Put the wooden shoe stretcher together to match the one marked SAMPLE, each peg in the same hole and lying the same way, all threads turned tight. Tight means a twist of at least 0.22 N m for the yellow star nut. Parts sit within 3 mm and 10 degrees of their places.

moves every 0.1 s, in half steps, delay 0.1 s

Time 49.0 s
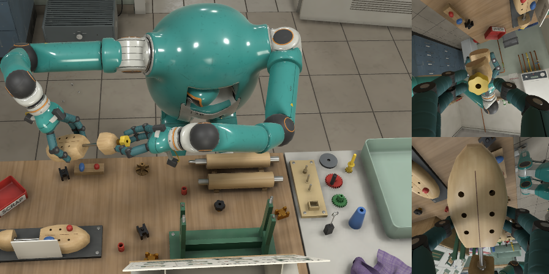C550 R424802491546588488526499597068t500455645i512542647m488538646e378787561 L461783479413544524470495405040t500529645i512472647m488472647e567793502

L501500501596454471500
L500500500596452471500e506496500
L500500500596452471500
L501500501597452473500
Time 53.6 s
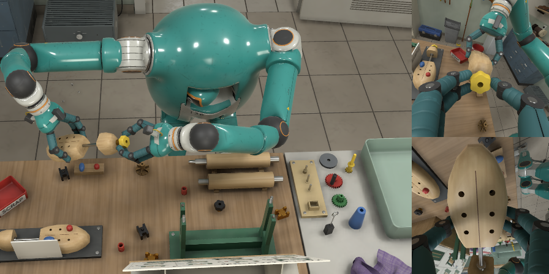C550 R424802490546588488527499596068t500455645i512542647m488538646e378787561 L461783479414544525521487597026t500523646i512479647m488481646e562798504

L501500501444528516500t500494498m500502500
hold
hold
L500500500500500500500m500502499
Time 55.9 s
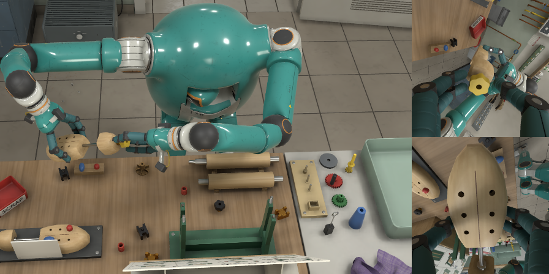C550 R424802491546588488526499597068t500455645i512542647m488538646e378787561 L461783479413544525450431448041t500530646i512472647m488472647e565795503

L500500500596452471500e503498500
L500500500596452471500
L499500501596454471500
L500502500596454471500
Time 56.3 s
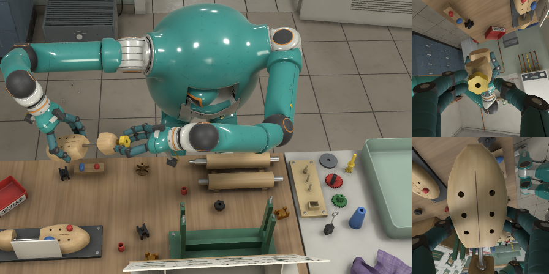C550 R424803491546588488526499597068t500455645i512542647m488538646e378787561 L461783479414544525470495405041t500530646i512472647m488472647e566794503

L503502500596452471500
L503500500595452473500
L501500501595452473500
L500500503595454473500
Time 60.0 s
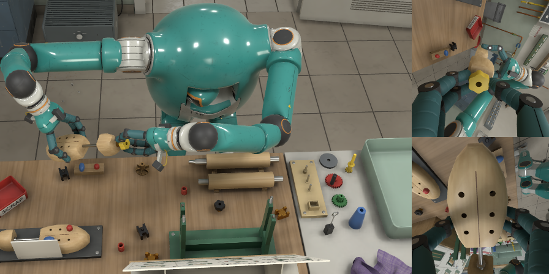C550 R424802490546588488527499596068t500455645i512542647m488538646e378787561 L461783479414544525454411500023t500520645i512478647m488481646e563796503

L500498500405546530500
L501498499405548530500
L501500499404548529500
L501500501404548529500
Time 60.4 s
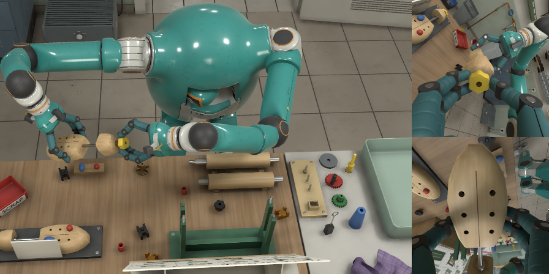C550 R424802490546588488527499596068t500455645i512542647m488538646e378787561 L461783479414544525486431571023t500520645i512478647m488481646e562797504

L501500501404548529500
L501498501407546529500
L501498501423538522500
L500498500440530517500
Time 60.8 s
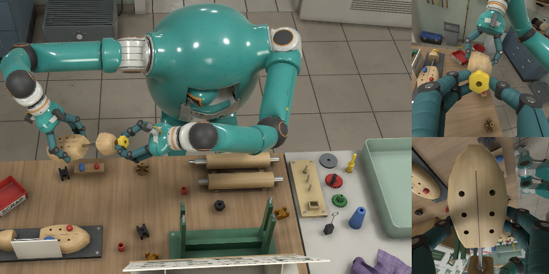C550 R424802490546588488527499596068t500455645i512542647m488538646e378787561 L461783480413544524524493597023t500520645i512478647m488482646e562798504

L500498500448526515500t500478491m500514495
L501498501451526515500
L503498503451526515500
L501498501454524512500t500479491m500512496
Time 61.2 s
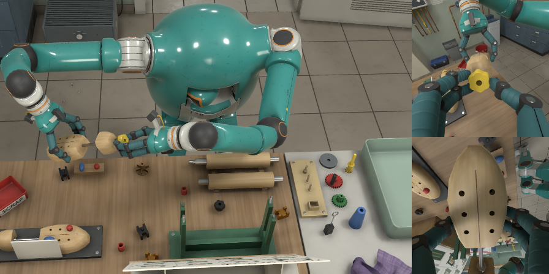C550 R424802490546588488527500596068t500455645i512542647m488538646e378787561 L461783480413543525541532586023t500520645i512477647m488483646e561799504

L501498501471514507500m500511496
Rm500475493 Lm500510496
Lt500480492m500509497
hold
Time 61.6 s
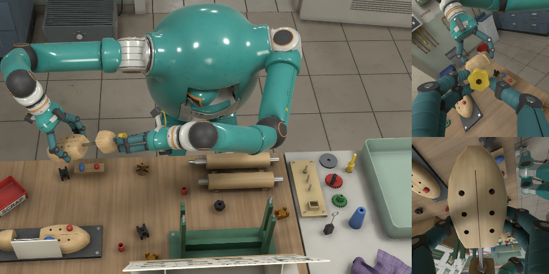C550 R424802491546588488526500596068t500455645i512542647m488538646e378787561 L461782480414544525546547575022t500520645i512477647m488484645e561798504

Lt500485494i500516495m500506498
Lt500495498i500506498m500502499
Lt500501500i500499500m500499500
L500500500499500501500t500502500i500498500m500497500
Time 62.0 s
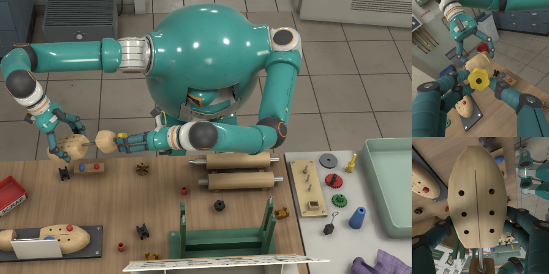C550 R424802491546588488526500597068t500455645i512542647m488538646e378787561 L461782480414544525546547575023t500520645i512475647m488484646e561798504

Lt500503500i500498500m500496500
L501500501t500504500i500497500m500495500
Lt500507500i500495499m500490500
Li500498499
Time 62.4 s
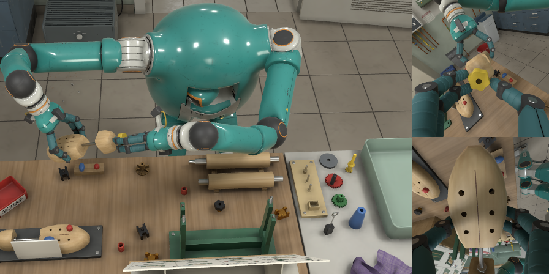C550 R424803491546588488526499597068t500455645i512542647m488538646e378787561 L461782480413543524545548575032t500524645i512472647m488479646e562799504

L500500500i500500499m500494500
Lm500498501
L500500500504498499500i500501500
L500498500529486493500
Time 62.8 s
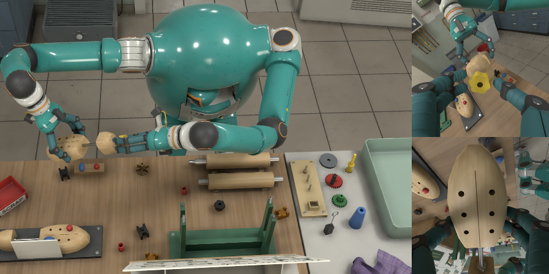C550 R424803491546588488526499597068t500455645i512542647m488538646e378787561 L461782480413543524545548575040t500529645i512471646m488472646e562799504

L499498499549476485500e493498501
L500498500539482489500
hold
L500500500501498499500
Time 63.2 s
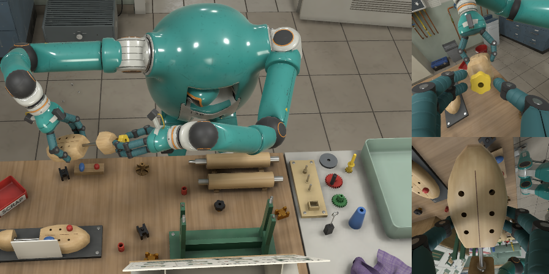C550 R424802491546588488526499597068t500455645i512542647m488538646e378787561 L461782480413543525538524590040t500529645i512472646m488472647e561799504

hold
hold
Lt500496500i500504500m500504500
Lt500489500i500512500m500511500
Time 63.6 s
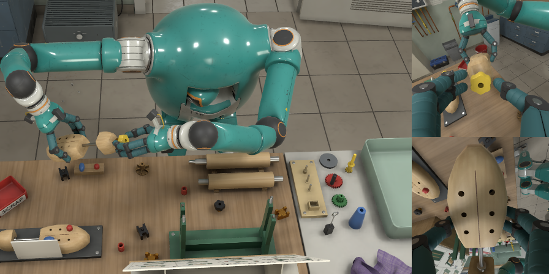C550 R424803491546588488526499597068t500455645i512542647m488538646e378787561 L461782480413544524537524590039t500528645i512472646m488473647e561798504

Lt500494499i500505499m500505499
Lt500486495i500511497m500511497
Lt500478490i500516494m500516494
L500498500t500476489i500518493m500518493
L500498500499502501500t500475489i500520493m500520493
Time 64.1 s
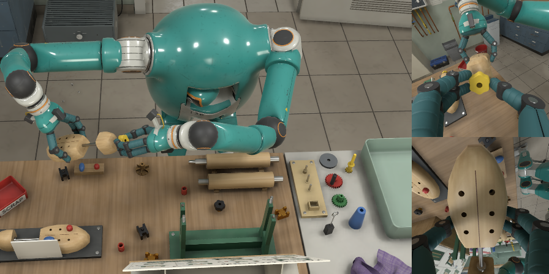C550 R424802490546588488526499596068t500455645i512542647m488538646e378787561 L460782480413544524537524590025t500521644i512479646m488480646e561798504

L501498501483510505500
L501500501466516510500
L500498503460520512500
L500500503461520511500
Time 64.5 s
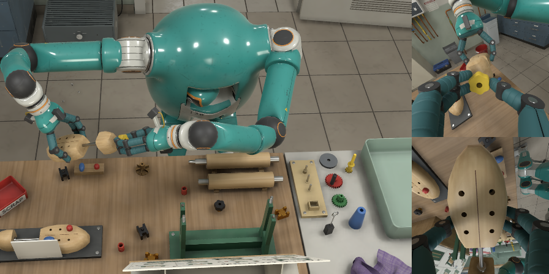C550 R424802490546588488526499596068t500455645i512542647m488538646e378787561 L460782480413544524542536583023t500521644i512480646m488481646e561799504

L501500501474514507500
L501500501
hold
hold
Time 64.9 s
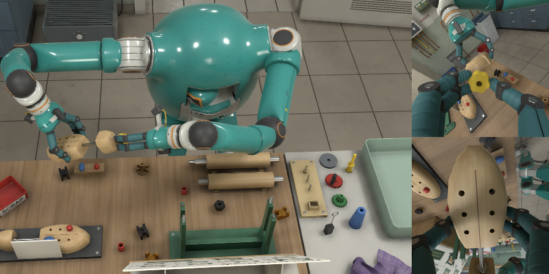C550 R424802490545588487526500596068t500455645i512542647m488538646e378787561 L460782480413543525547552571023t500520644i512479646m488482646e561799504

Li500521492m500516494
hold
L501498501
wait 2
L501500501
hold
Lt500482493i500516494m500512496
Lt500494498i500506499m500504499
Lt500501500i500499500m500499500
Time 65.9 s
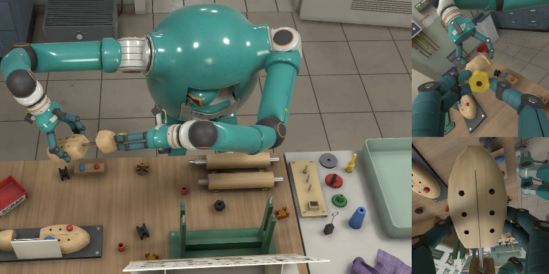C550 R424802491546588487526500597068t500455645i512542647m488539646e378787561 L460782481413543525547552571024t500521644i512478646m488482646e561799504

Lt500502500i500498500m500498500
Lt500503500i500498500m500497500
Lt500504500i500497500m500496500
Lt500508501i500493500m500489500
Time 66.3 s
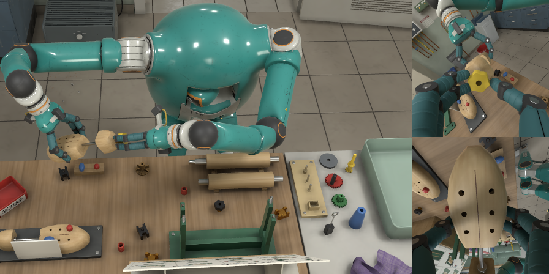C550 R424802491546588488526500597068t500455645i512542647m488538646e378787561 L461782481413543525547553571031t500525644i512475647m488478646e561799504

Li500494500m500488500
Lm500492501
Lt500502500m500498500
R499498501 L504498499m500501500
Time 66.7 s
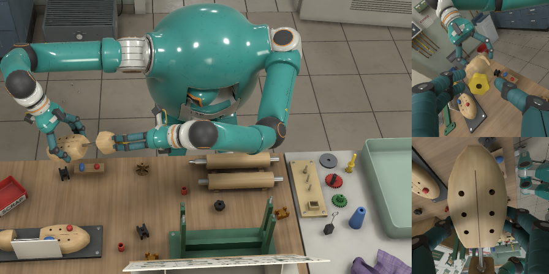C550 R424803491546588488526499597068t500455645i512542647m488538646e378787561 L461782481414543525547553570046t500531645i512469647m488468647e561799504

R490508501500492500500 L527484494t500501500
R484516501501482501500 L556468490
R499520496501460504500 L581444496
R518520487500438508500 L596424504
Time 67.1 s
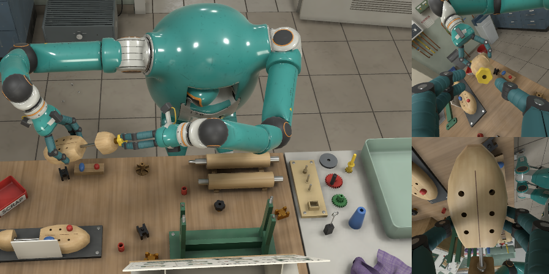C550 R423806491545589496511499599068t500455645i512542647m488538646e378785559 L471775479413543525547553571046t500532645i512469647m488469646e567797503

R526520481500426511500 L603414509
R528520483497426511500 L601416510
R528520486495426510500 L585430509
R526520487495426510500 L560448510
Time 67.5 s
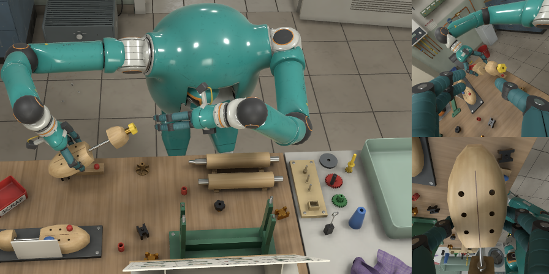C550 R428811487534593517457499590068t500455645i512542647m488538646e383774546 L492757481413543525547553571046t500532645i512469647m488469646e580788501

R526520484494426508500 L531472504
R526520484493426507500 L511490500
R526522487490426507500 L500500500500500500500
R526522487490426507500
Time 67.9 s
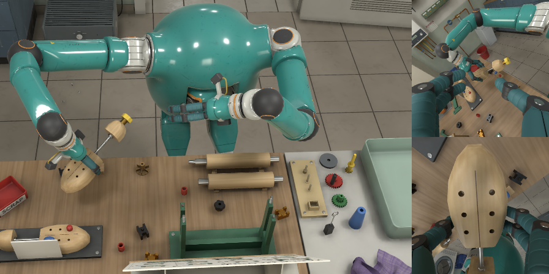C550 R433816485515595526415499553068t500455645i512542647m488538646e390762536 L496754482413543525547553571046t500532645i512469647m488469646e582786502

R526520487490426504500e531474466 L500500500
R526520487489426502500
R526522487490428501500
R526520487489428500500
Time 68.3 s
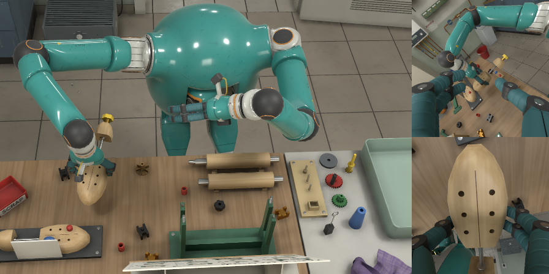C550 R438821482500597523400498507068t500455645i512542647m488538646e395758531 L496754482413543525547553571046t500532645i512469647m488469646e582786501

R526522490489426500500
R524522491489426497500
R523522490490426495500
R522522488492426494500
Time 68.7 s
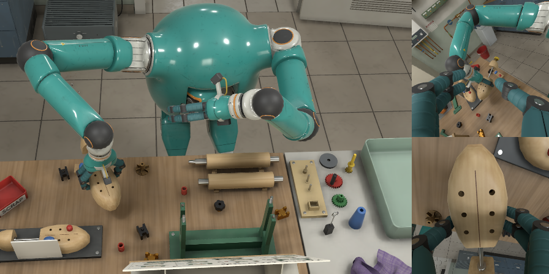C550 R444827479491599511415498447068t500455645i512542647m488538646e399755527 L496754482413543525547553571046t500532645i512469647m488469646e582786501

R522522488492426494500
R520524490493428493500
R519526491495426491500e494514497
R517528492496426490500
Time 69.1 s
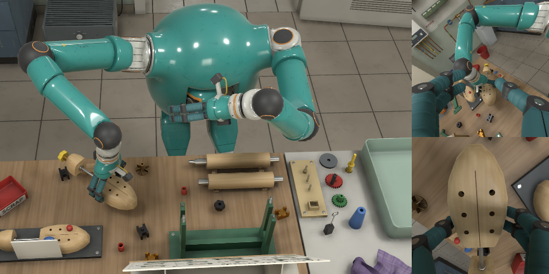C550 R448833477493600501456498410068t500455645i512542647m488538646e399756526 L496754482413543525547553571046t500532645i512469647m488469646e582786502

R514534492496426490500
R513538491496432490500
R509544495499452493500
R506548497500476497500
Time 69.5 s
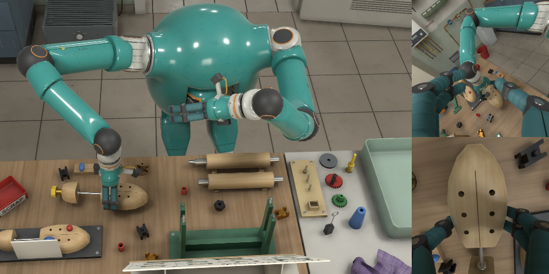C550 R451842475501600497503497400068t500455645i512542647m488538646e399758525 L496754482413543525547553571046t500532645i512469647m488469646e582786502

R501536499500492500500
R500520500500498500500
R500508500
hold
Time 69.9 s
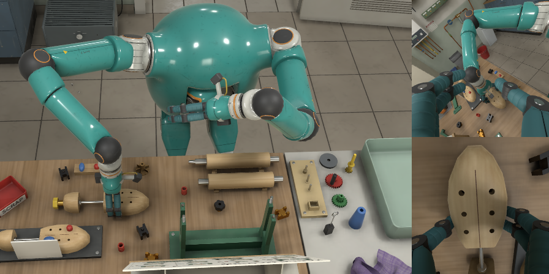C550 R452848475501600498507498400068t500455645i512542647m488538646e401759523 L496754482413543525547553571046t500532645i512469647m488469646e582786502

R500500500
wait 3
R500502500t500527497i500478497m500480497
Rt500511502i500491501m500492501
Rt500493505i500508503m500510504
Rt500477502i500525501m500528502
Rt500472498i500529498m500533499
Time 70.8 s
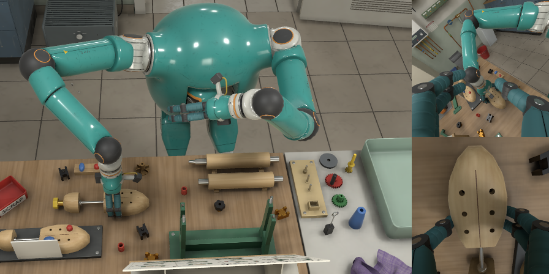C550 R452848475501600498507498400078t500451649i512547649m488544649e401759523 L496754482413543525547553571046t500532645i512469647m488469646e582786502

Rt500480496
Rt500490497
Rt500497499
Rt500498499
